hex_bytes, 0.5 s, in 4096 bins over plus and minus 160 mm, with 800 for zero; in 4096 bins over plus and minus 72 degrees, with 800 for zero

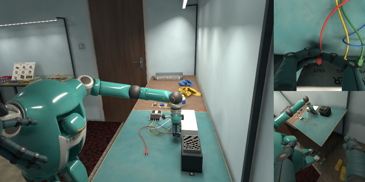R -296 263 427, 55 61 57, 46 35 -82, 126, tips 0 -75 146, 12 74 147, -12 74 147. L 193 597 938, 1 100 1, 23 -1 97, 3, tips 0 12 129, 12 -5 129, -12 -11 130. Base. Camera 631, -2 31 95, 100 7 0

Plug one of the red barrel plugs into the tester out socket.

8008008008008008000008008008008008008008008008007A9806800800800800FF2800800800800800800800800800800800800
